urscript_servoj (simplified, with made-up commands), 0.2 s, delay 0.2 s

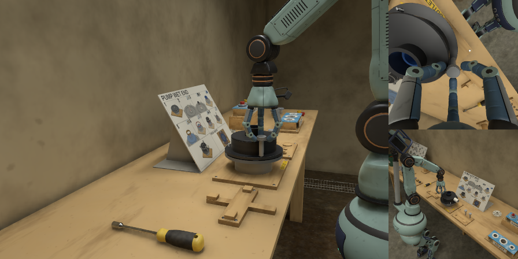R joints 12 -13 132 3 51 -120, 270 -56 146, 1 1 -100, -28 96 0, 34, tips 0 -25 147, 22 13 147, -22 12 147. Torso joints 226. Base. Camera 86 792 372, 42 -88 -23, -91 -42 -4
servoj([0.2134, -0.2237, 2.3080, 0.0563, 0.8869, -2.0992])
rq_move(193)
set_thumb([0.000, -0.025, 0.147])
set_index([0.022, 0.013, 0.147])
set_middle([-0.022, 0.012, 0.147])
set_torso([0.226])
set_base([0.000, 0.000, 0.0000])

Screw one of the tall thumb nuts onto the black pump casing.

servoj([0.2108, -0.2262, 2.3102, 0.0527, 0.8846, -2.1916])
rq_move(197)
set_thumb([0.000, -0.023, 0.147])
set_index([0.020, 0.011, 0.147])
set_middle([-0.019, 0.011, 0.147])
